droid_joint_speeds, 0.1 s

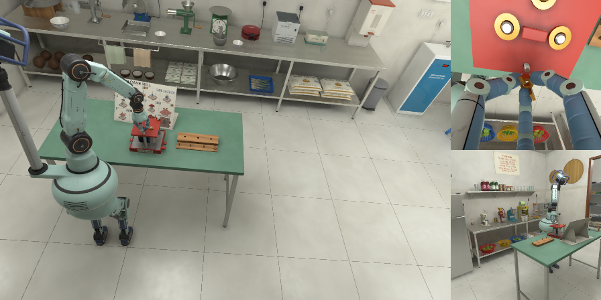R joints 49 6 130 5 36 59, 215 -280 189, -1 -8 -100, -37 -93 7, 13, tips 0 -13 146, 13 7 147, -13 7 146. Torso joints 279. Base. Camera -1085 -600 1437, 68 -11 -73, -4 -99 11

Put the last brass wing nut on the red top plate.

[-0.02, -0.03, 0.04, 0.01, -0.09, 0.02, 1.00, 0.000, 0.000, 0.000, 0.000, 0.000, 0.000, 0.000, 0.000, 0.000, 0.000, 0.000, 0.000, 0.00]
